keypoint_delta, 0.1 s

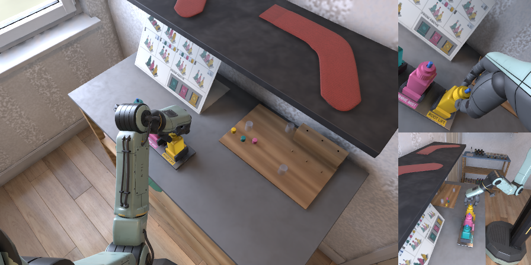R -93 758 495, 0 100 0, 69 0 73, 14, tips 19 34 148, 23 80 150, 8 54 76, -14 52 67. Base. Camera 888, -1 83 55, 100 1 0

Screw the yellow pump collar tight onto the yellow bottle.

R500500500508500512492500489t510532488i502469489m500500500r500500500 B500500500
